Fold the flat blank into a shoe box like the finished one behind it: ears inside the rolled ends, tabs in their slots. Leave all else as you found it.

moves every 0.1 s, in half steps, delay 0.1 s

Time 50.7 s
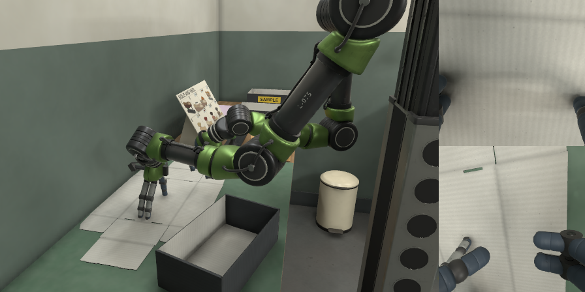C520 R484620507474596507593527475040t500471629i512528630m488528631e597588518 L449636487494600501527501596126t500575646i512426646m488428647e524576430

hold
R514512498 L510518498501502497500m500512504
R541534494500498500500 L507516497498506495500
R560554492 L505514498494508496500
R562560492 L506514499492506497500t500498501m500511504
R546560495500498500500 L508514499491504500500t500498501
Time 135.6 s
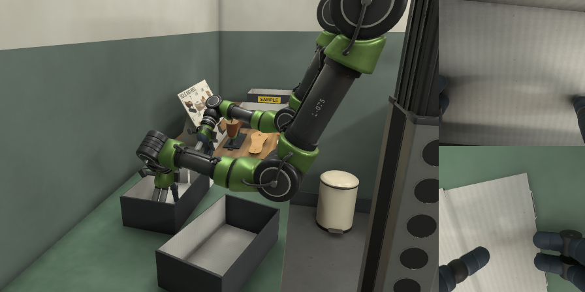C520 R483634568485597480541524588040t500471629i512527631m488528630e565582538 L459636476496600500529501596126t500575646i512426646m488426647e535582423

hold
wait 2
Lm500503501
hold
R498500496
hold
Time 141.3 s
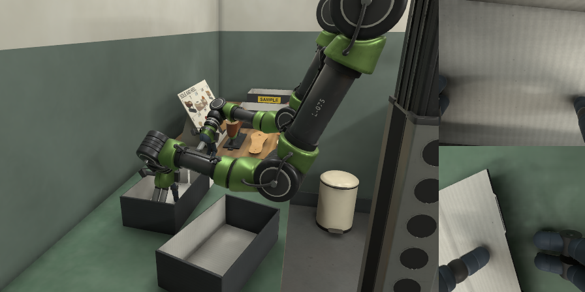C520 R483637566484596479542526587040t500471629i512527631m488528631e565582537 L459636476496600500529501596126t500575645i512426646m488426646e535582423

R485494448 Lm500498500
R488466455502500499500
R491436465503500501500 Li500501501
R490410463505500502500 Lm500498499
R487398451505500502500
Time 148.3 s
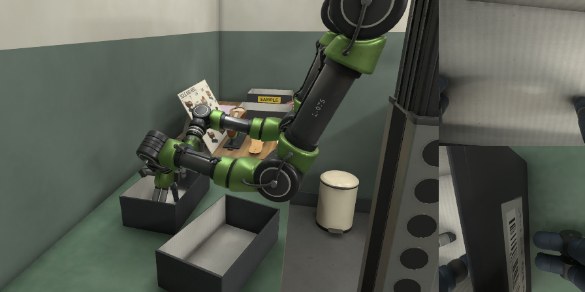C520 R471632522485595471525532591040t500470630i512527631m488528631e565584525 L459636476495600500529501596126t500575645i512426647m488426647e535582423

R501502502
Lm500501500
hold
R500502500504500500500i500495500m500495500
R501504502512502497500
R502506504520502495500i500495500m500495500 Li500500499
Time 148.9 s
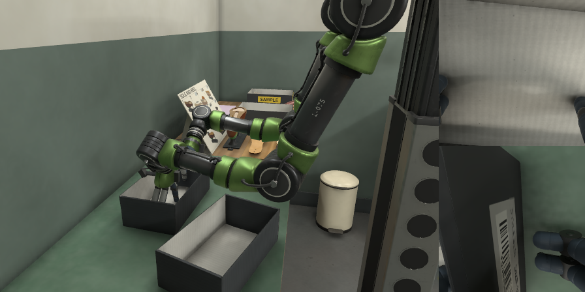C520 R471633523485595473525530592040t500470630i512527631m488528631e565584525 L459636476495600500529501596126t500575645i512426646m488426646e535582423

R502506504524502494500i500495500m500495500 Li500500499
R503506503524502496500i500495500m500495500 Li500500501
R501504502523502496500i500495500m500495500 Li500500501
R501504502523502496500i500495500m500495500
R501502502522502495500i500495500m500495500
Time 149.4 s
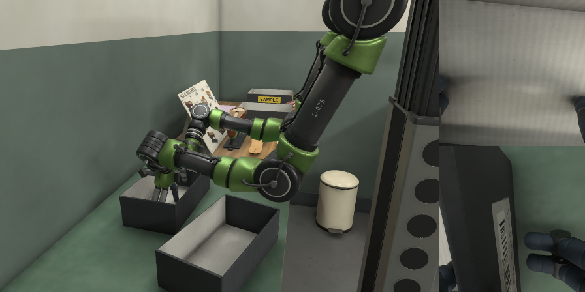C520 R471634524488599490527512595031t500470630i512518631m488519631e566585523 L459636476496600500529501596126t500575645i512426647m488426646e535582423

R502502504522502495500i500495500m500495500
R502502504523502496500i500495500m500495500
R502502504521502497500i500495500m500495500
R501502502518502496500i500495500m500495500
R501502502512502497500i500495500m500495500
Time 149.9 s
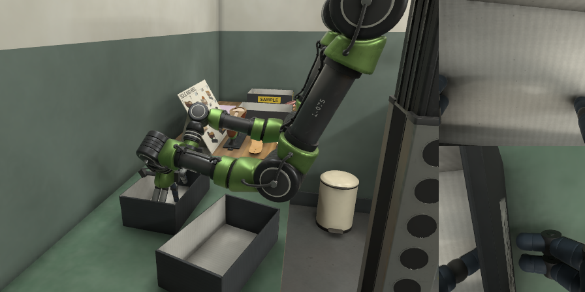C520 R472634525491599505529497596025t500470630i512512631m488513631e566585521 L459636476495600500529501596126t500575645i512426647m488426646e535582423

R500500500508500499500i500495500m500495500
R500500500506500499500i500495500m500495500
Rt500502499i500499499m500499499
R500498500t500508497i500497497m500497497
Rt500514494i500493495m500494495 Lt500495502
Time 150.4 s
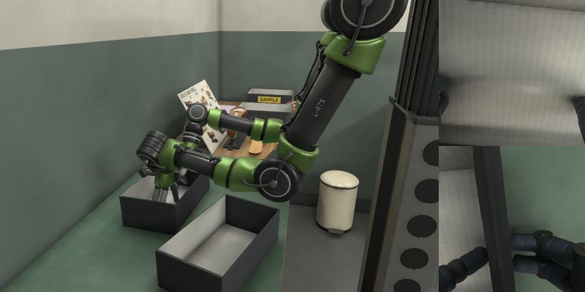C520 R472634525493599512529490595018t500471629i512506631m488506630e566585520 L459636476495600500529501596126t500575645i512426647m488426646e535582423

Rt500516492i500491493m500492494
Rt500512494i500491494
Rt500509496i500489494m500490495 Lm500502501
Rt500507498i500489495m500490496 Lt500495502
hold
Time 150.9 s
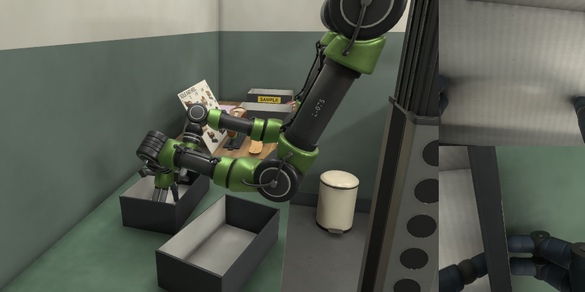C520 R472635526493599513530490595002t500483625i512502628m488502627e566585520 L459636476496600500529501596126t500575646i512426647m488425646e535582423

Rt500507498i500489494m500490495 Li500501500
R500500496500500500500i500489494m500490495
R500508496502500499500t500506498i500490494m500491495
R499516494
R499522494504500498500t500505498i500491494m500492495
R499528494i500491495 Lm500503502
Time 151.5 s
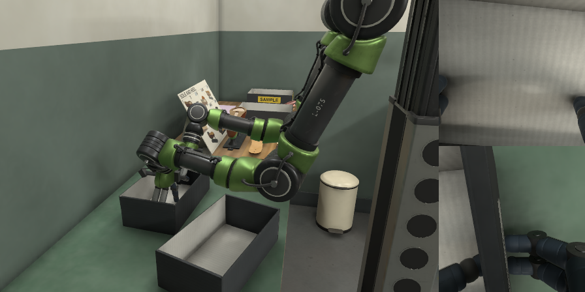C520 R472635526493599513530489595001t500483626i512500629m488501628e566585520 L459636476495600500529501596126t500575646i512426646m488425646e535582423

R499534494t500506497i500493496m500493497
R500540496t500506498
R500542496 Lt500496501m500503501
R500538496
R502540495 Lt500496502
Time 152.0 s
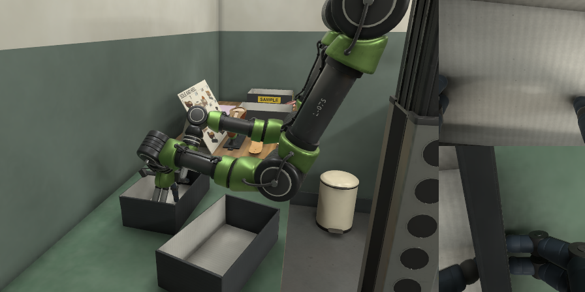C520 R472637526492599514530489595000t500484624i512502628m488502628e565584520 L460636476495600500529501596126t500575645i512426646m488426647e535582423

R503540497
hold
hold
hold
R503524497t500503500i500493498m500494498 Lm500502500
